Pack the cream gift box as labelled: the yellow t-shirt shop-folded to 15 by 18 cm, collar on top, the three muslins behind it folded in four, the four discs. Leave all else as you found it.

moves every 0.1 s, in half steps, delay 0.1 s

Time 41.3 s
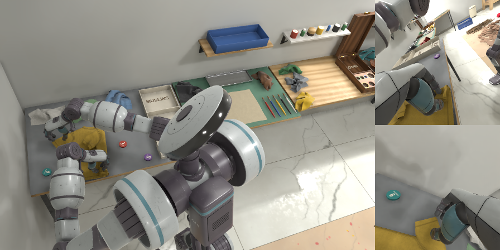C552 R365868504500600500400500498035t521530653i530586654m506586655e502810484 L422874463500600500419500441017t522460653i530423655m506423655e416838343

L483500489
hold
hold
hold
hold
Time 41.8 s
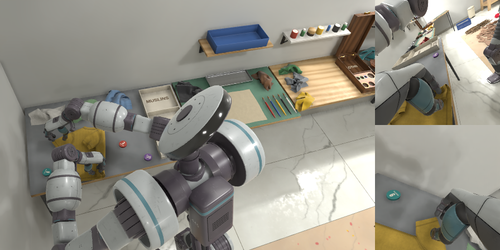C552 R365868504500600500400500498035t521530653i530586654m506586655e502810484 L420874462500600500419500442017t522460653i530423655m506423655e416838342

hold
L488492497500506500500t500504500i500497500m500497500
L476484494500512500500t500507500i500493500m500494500
L457476491500518500500t500509500i500492500m500492500
L447478486500524498500i500494500m500494500
L439484485500526498500
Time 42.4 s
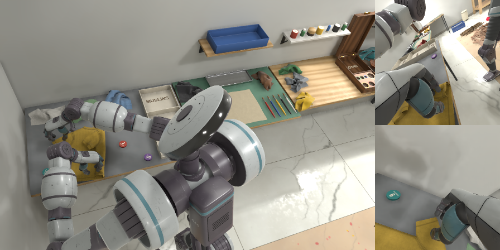C552 R365868504500600500400500498035t521530653i530586654m506586655e502810484 L412870460500600501412500452033t522469653i530415655m506416655e410834344

L439492487498526500500
L437500487498524500500
L437502489500522500500
L449508490500518500500
L462508493500512500500
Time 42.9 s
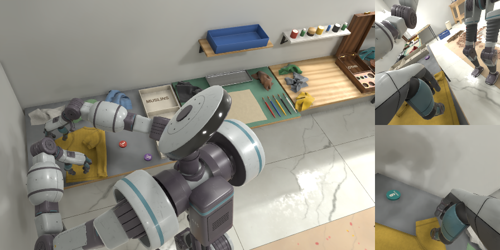C552 R365868504500600500400500498035t521530653i530586654m506586655e502810484 L397870457500600501404501470035t522470653i530414655m506415655e403828349

L480506497498508502500
L492502499
hold
L500502498500498500500
hold
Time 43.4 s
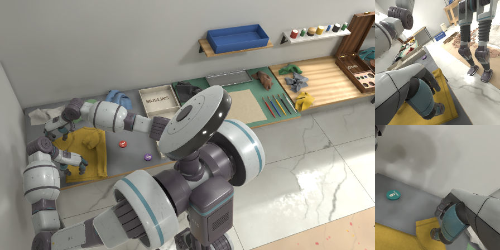C552 R365868504500600500400500498035t521530653i530586654m506586655e502810484 L395871457500600500404500473035t522470653i530414655m506414655e401827350

hold
L498498500500494500500
L498498500500486500500
L496498500500476500500
L496498500500470500500
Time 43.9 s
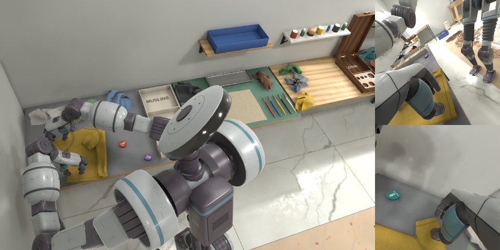C552 R365868504500600500400500498035t521530653i530586654m506586655e502810484 L394871457500600500406500465035t522470653i530414655m506414655e402827348

L494496500500468500500
L496496500500466500500
L494496500502466500500
L494498500502466500500e520516471
L494496500500466500500
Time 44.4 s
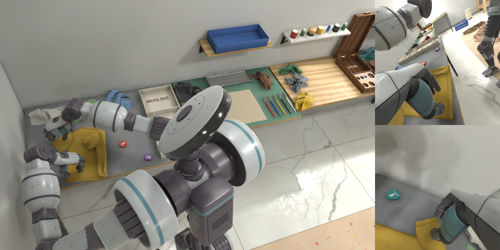C552 R365868504500600500400500498035t521530653i530586654m506586655e502810484 L393870457500600500422500437035t522470653i530414655m506414655e406830341

L496498500500468502500
L496496500500474502500
L498498500502480500500
L498498500502488500500
L500502498500496500500
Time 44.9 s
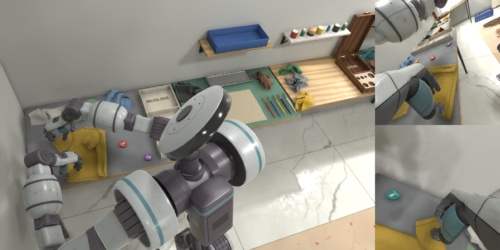C552 R365868504500600500400500498035t521530653i530586654m506586655e502810484 L392869456500600500435500424035t522470653i530414655m506414655e409832336

hold
hold
hold
R500506498500496500500 L498504500500506500500
R498510496500492500500e496488506 L496508500500512500500
R498516494500488500500e493482510 L494516500500520500500
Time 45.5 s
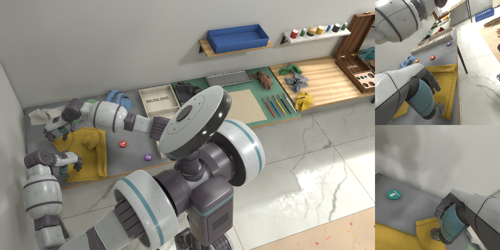C552 R365870504500600500400500494035t521530653i530586654m506586655e501809484 L391870456500600500431500428035t522470653i530414655m506414655e408832337

R498518496500486500500e491482509 L494518500500524500500
R500524496500484500500e490486503 L494520500500526500500
R500522496500482500500e488486503 L496518500500526500500
R498516498500486500500e488486503 L496516502500522500500
R500520498500492500500e490490501 L500516500500514500500
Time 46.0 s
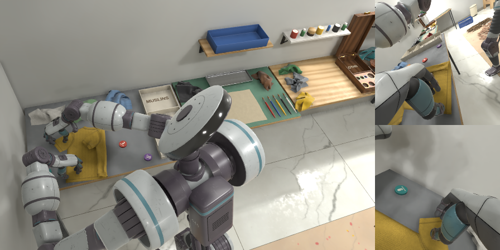C552 R365875503500600500402500481035t521530653i530586654m506586655e499805485 L390875456500600500417500444035t522470653i530414655m506414655e406830342

R500520498500496500500e494492502 L500514500
R500512502e496490504 L500512500500502500500
R500512500e496492506 L500512500
R500510500e498494506
R500504500 L498502500
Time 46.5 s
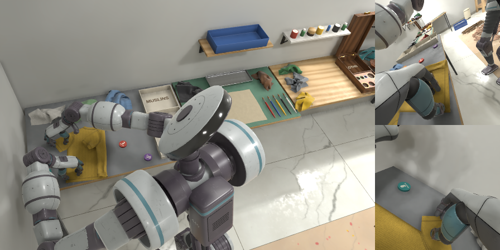C552 R365878503500600500402500480035t521530653i530586654m506586655e498803486 L390877456500600500417500445035t522470653i530414655m506415654e406830343

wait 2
R500500500
hold
L500502500m500499500
R500502500e498492504
Re498492506 L500504500
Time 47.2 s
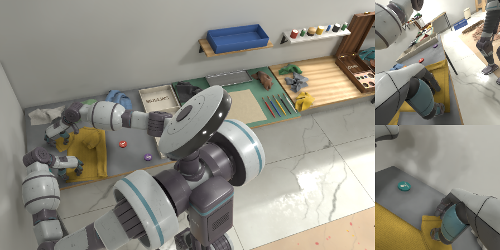C552 R365878503500600500402500480035t521530653i530586654m506586655e498803486 L390877456500600500417500445035t521470653i530414655m506414654e406830343

hold
R500502500
hold
hold
R500502500 Lm500499501
Re500492506
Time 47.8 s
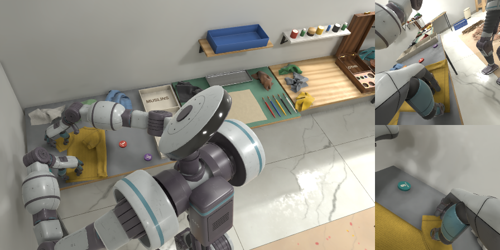C552 R365879503500600500402500480035t521530653i530586654m506586655e498802487 L390878456500600500417500445035t521470653i530414655m506414654e406830343

hold
hold
R500504500
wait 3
Rt501499500
hold
Rt500504500i500498500m500497500 Lt500497500i500503500m500503500
R502502500t500505500i500496500m500495500 L502502502t500495500i500505500m500505500
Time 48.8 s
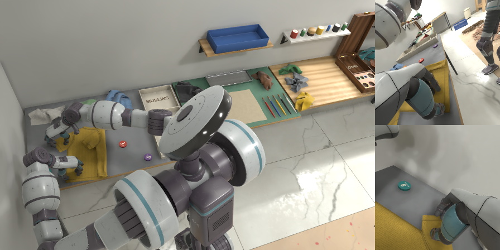C552 R365879503500600500402500480032t521532653i530585654m506584655e498801488 L390877456500600501417500445032t521468653i530416655m506416654e406830343

R504502500t500505500i500496500m500495500 L504502502t500495500i500505500
R506502502t500505500i500496500m500495500 L506504504t500495500i500506500m500505500
R506502502i500496500m500495500 L506504504t500496500i500506500m500505500
R506502502t500504500i500496500m500495500 L506502504t500496500i500506500m500505500
R506502502t500504500i500496500m500495500 L504502502t500495500i500506500m500505500
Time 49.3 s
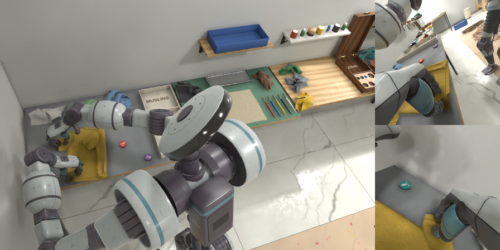C552 R367879503500600500402500480020t521538653i530579654m506577655e499802489 L391877457500600500417500445019t521462653i530424655m506424654e406831343

R506502502t500504500i500496500m500495500 L504504502t500495500i500506500m500504500
R506500502t500504500i500495500m500495500 L504504502t500495500i500506500m500504500
R506500500t500504500i500495500m500495500 L506504504t500495500i500507500m500504501
R506502500t500504500i500495500m500495500 L506504504t500495500i500507500m500504501
R506502502t500504500i500495500m500495500 L506504504t500495500i500507499m500505500
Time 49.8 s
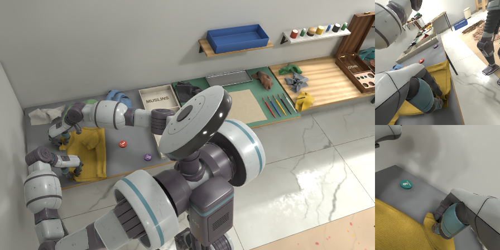C552 R368879503500600500402500480006t522544653i530572655m506569655e501802490 L392877458500600500417500445003t521456654i530433656m506431655e407831343

Rt500504500i500495500m500495500 L504504502t500494500i500507499m500505500
Rt500504500i500495500m500495500 Lt500493500m500505500
Rt500505500i500494500m500494500 Lt500498499m500505500
R500502500t500505500i500494500 Lt501490497i499506498m500502499
Rt500506500i500493499 Lt502478493i499514495m500506497
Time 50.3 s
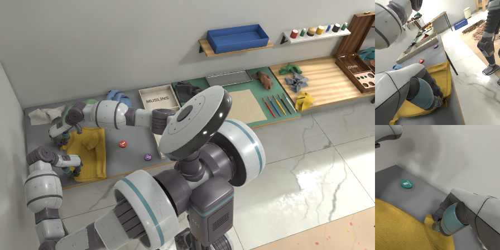C552 R369879504500600500402500480000t522547654i530566656m506562656e502803490 L393877458500600501417500445000t520454654i530436655m506436655e407831344

Rt501513496i500490497m500495498 Lt504466487i498521491m501509495
Rt502526490i499482493m501491495 Lt505463485i498525489m501510495
Rt504537484i498475489m501488493 Lt505464484
hold
Lm501509495
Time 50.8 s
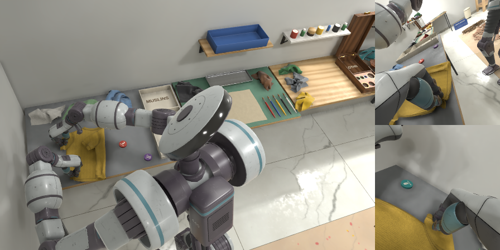C552 R369879504500600500402500480000t522549654i531564655m505560654e502803490 L393877458500600500417500445000t519451654i531437655m506438654e407831344

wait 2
R500490500 L502498502500502500500
R502478500 L502492500
R504464502 L502486500500504500500
R508456503 L502482500500506500500
R510454503 L504480500500508500500
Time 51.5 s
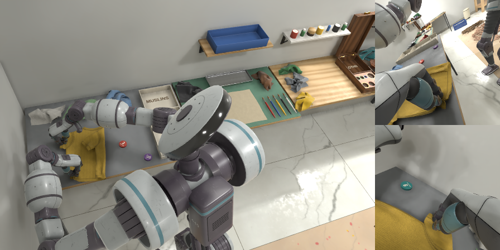C552 R370874504500600500402500480000t522549654i531564655m505560654e504801493 L393876458499600500416500447000t519451654i531437655m506438654e406830344

R514458503e520486528 L504482498498508500500
R518466503 L504486498498508498500
R522470504 L504486500500508498500
R530474506 L506488500500508500500
R538476507 L508490503500510500500
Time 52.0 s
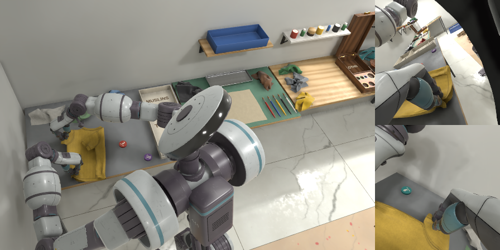C552 R374864505500600501402500480000t522549654i531564655m505560654e511799500 L394871458500600500412500453000t519451654i531437655m506438654e404829346

R545480509 L510492503500510500500
R547486511 L512492503500510500500
R545492511 L512496503500508498500
R543500509 L510500503500508498500
R543508509 L510504501500508496500
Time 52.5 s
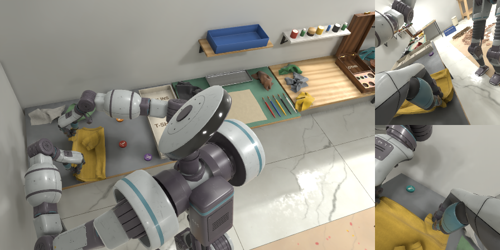C552 R386860507500600501402500480000t522549654i531564656m505560654e523801506 L397870459500600501408501460000t519451654i531438655m506438654e404828348

R543512509 L510504501500508496500
R543516509 L510504501500506494500
R542520507e541506513 L510504501502506494500
R540524507 L510508501502506494500
R537524509 L510510501502504494500
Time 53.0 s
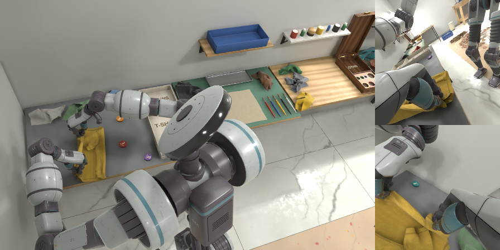C552 R397864509500600500402500480000t522549654i531564656m505560654e534803509 L400871459505600502406505466000t519451654i531438655m506438654e404829349

R534530506 L510510501502502494500
R530534506 L510512501502500494500
R524530506 L508510501
R516522503 L506508500500500496500
R510512503
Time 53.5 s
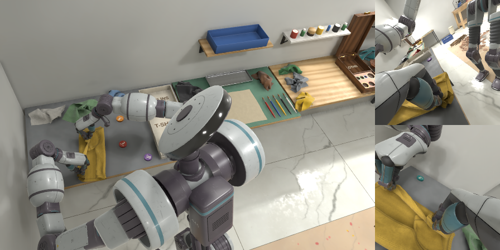C552 R403871510500600500402500480000t522549654i531564656m505560654e540807508 L402873459509600503406509467000t519451654i531438655m506438654e406831349

hold
hold
hold
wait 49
R492492499 L498498500500498500500
R484484501 L494494500500494502500
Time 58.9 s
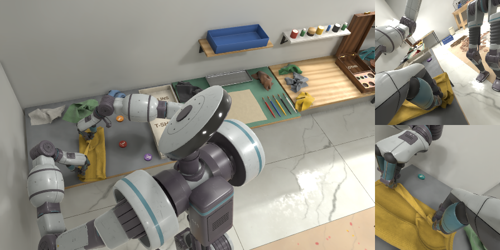C552 R404872510500600500402500480000t522549654i531564656m505560654e540807508 L402873459510599503406510467000t519451654i531438655m506438654e406831349

R474474500 L490488499500492504500
R470472500 L488486499498490504500
R464470499 L486486503498488504500
R462474499 L484490505498488504500
R460480501 L484492505500488506500
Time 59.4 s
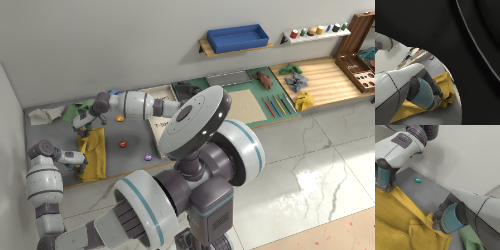C552 R397866510500600500402500480000t522549654i531564656m505560654e532804508 L399870460506600503409507459000t519451654i531438655m506438654e405830348

R456482501 L481494507500490506500
R450484504 L481496509498490504500
R446488502 L479498513498490504500
R448490504 L481498513498490506500
R460494503 L483498511498492506500
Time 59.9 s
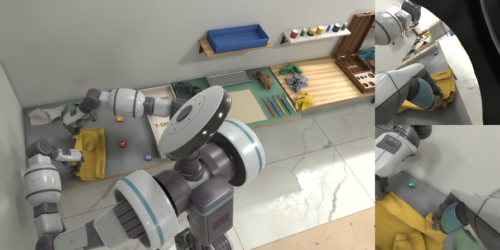C552 R383861511500600500402500480000t522549654i531564656m505560654e519800504 L394869462502600501413502451000t519451654i531438655m506438654e404829349

R482498505 L491500507
R506506504 L500504506
R529514510 L510508505500502502500
R543520511e543510515 L514510507500504502500
R545526511e545512515 L514512505500504500500
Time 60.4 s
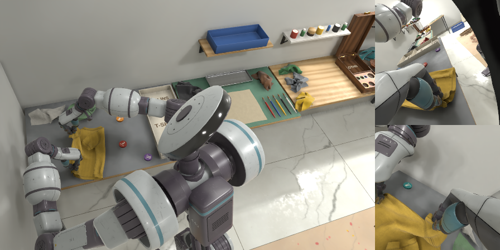C552 R385863513500600500402500480000t522549654i531564656m505560654e521801505 L394871464500600500413500450000t519451654i531438655m506438654e404829350

R541528509 L510512505502504496500
R535532509 L508514501502504494500
R529530508 L506512500502504494500
R524528506 L504508500502504494500
R518526503 L504508500502504496500
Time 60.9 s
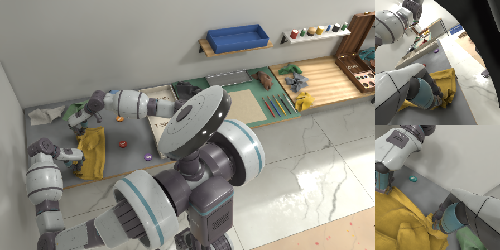C552 R393870515500600500402500480000t522549654i531564656m505560654e530805506 L396873464503600502412503453000t519451654i531438655m506438654e405830351

R508512503
hold
hold
hold
R500496496 L500498496500498500500
R503492492 L501494490500496500500
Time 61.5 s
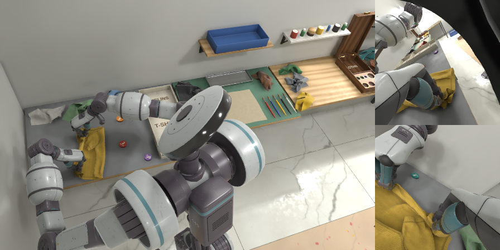C552 R395872515500600500402500480000t522549654i531564656m505560654e530805506 L396874464504600502411505454000t519451654i531438655m506438654e406830351

R503490488 L501490482498496502500
R505492484 L504492478498494502500
R505498482 L504498476500494502500
R507504482 L506504476500494500500
R507510484 L505506480500494500500
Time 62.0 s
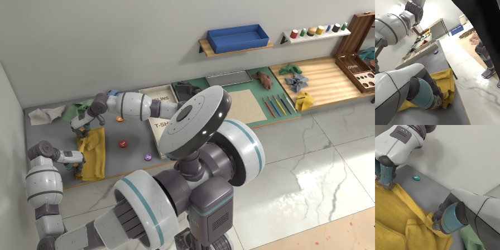C552 R396871511500600500402500480000t522549654i531564656m505560654e532806506 L397872460503600502413503450000t519451654i531438655m506438654e406831345

R507510488 L505506486
L503506492500498500500
hold
hold
hold
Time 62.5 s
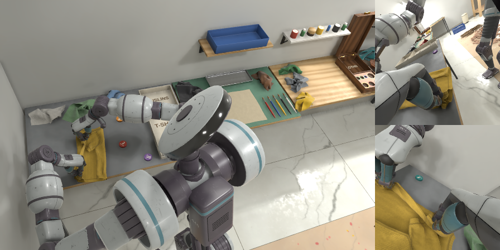C552 R397872510500600500402500480000t522549654i531564656m505560654e533807506 L398874457503600502415504448000t519451654i531438655m506438654e407831342

R500500500
Rt503531486i497479490m502492495 Lt506469487i497520491m500507496
Rt501515493i498493496m501503498 Lt504485493i498506496m500498498
Rt500496498i498509500m500513500 Lt503504498i499489500m500488500
Rt499488499i499514500m500517500 Lt503512500i499485501m500486501
Rt500486501i499514500m500515501 Lt504514501i499484500m500486501
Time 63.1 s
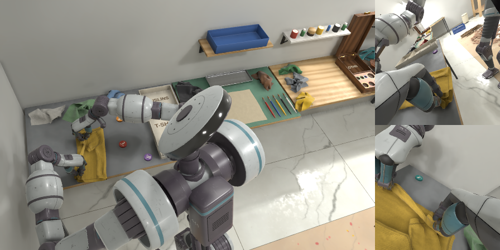C552 R397872510500600500402500480005t521546652i530572655m506572654e533807506 L398874457503600502415504448006t521454652i530428655m506428654e407831342

Rt500491501i499508499m500507500 Li499492499m500493500
Ri499501499m500501500 Lt500503500i500498499m500498500
Li500501500
Lt500498500i500499500m500499500
Lt500494500i500501500m500500499
Rt500501500 Lt500491498i500504499m500501499
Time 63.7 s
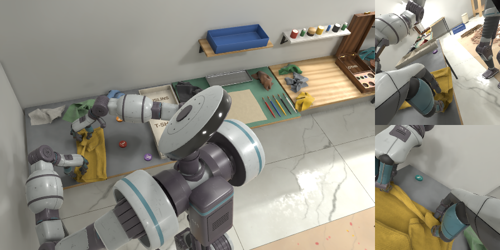C552 R397872510500600500402500480021t521537653i529579654m506578654e533807506 L398874457503600502415504448020t522461653i530421654m506421654e407831342

Lt500491498i500505499m500502500
Lt500495499m500502500
Lt500499500i500501500
Lt500502500i500499500
R504500500 L502500500t500504501
R512502503 L508500503500498502500i500498500
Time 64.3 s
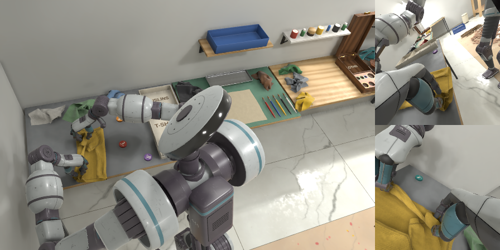C552 R398872510500600500402500480020t521538653i529579654m506578654e534807506 L398874457503600502415504448012t522456652i530424653m506423654e407831342

R524502506 L518500505t500503501i500498501m500500501
R533502508 L525500508498498502500
R539500511 L529500508498498502500t500502501
R539502511e539496513 L527500510498498502500
R535502509 L525498510500498502500
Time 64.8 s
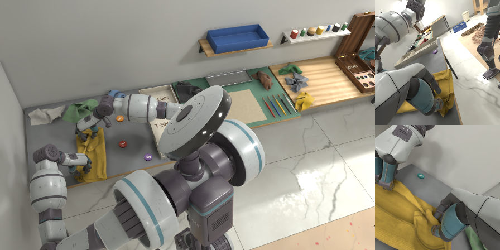C552 R405873511500600500402500480020t521538653i529579654m506578654e542807508 L404874459501600501416501446016t521459653i530422654m506423654e408832342

R531502508 L520498507500496502500t500503500m500499500
R528500504 L518498505498494502500t500503500e512510501
R524492504 L516494505498488502500
R520480501 L514484507500480500500
R520470503 L510474507500476500500
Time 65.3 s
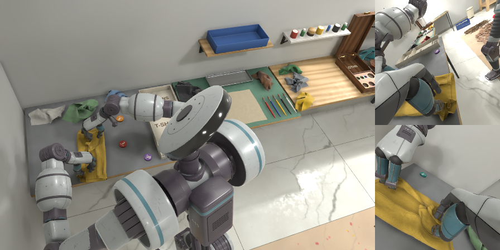C552 R412871513500600500402500480020t521538653i529579654m506578654e549807510 L408872461500600500420500439020t521462653i530422654m506422655e411834342

R516466501 L508468507500476500500
R510466501 L506470504500482500500
R506478498 L502480502500488500500
L500490502
hold
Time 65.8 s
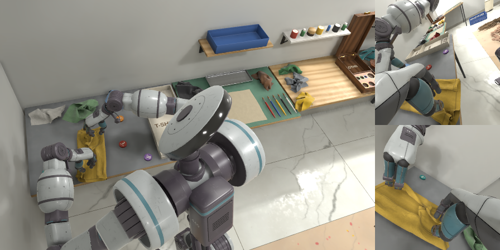C552 R415865513500600500402500480020t521538653i529579654m506578654e552805512 L409866462500600500430500429020t521462653i530422654m506422655e412835340

hold
hold
R486500497t500501500 L492500497502500498500t500501500i500499500m500499500
R470502494t500504500i500496500m500496500 L484502495504500496500t500504500i500495500m500496500
R451504488 L473504490504502494500t500508500i500492500m500492500
